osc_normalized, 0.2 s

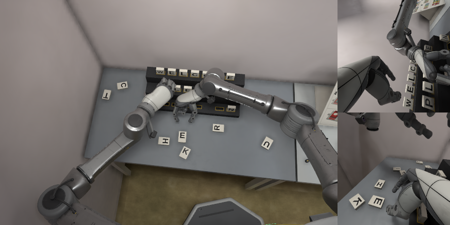R 594 109 916, -52 16 -84, 31 95 0, 23, tips 14 23 134, 17 78 135, 7 47 80, -11 44 71. L 686 163 1083, 73 -15 -66, -24 86 -46, 20, tips 14 -26 134, 16 -77 136, 7 -47 80, -11 -44 71. Base. Camera 198 185 2088, 35 -1 -94, -19 -98 -6

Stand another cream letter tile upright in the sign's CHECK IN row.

[-0.089, 0.033, -0.058, 0.000, 0.000, 0.000, 0.53, -0.003, -0.006, 0.000, 0.001, 0.006, 0.000, 0.000, 0.000, 0.000, 0.000, 0.000, 0.000, 0.000, 0.000, 0.000, 0.000, 0.000, 0.000, 0.63, 0.000, 0.000, 0.000, 0.000, 0.000, 0.000, 0.000, 0.000, 0.000, 0.000, 0.000, 0.000, 0.000, 0.000, 0.000]
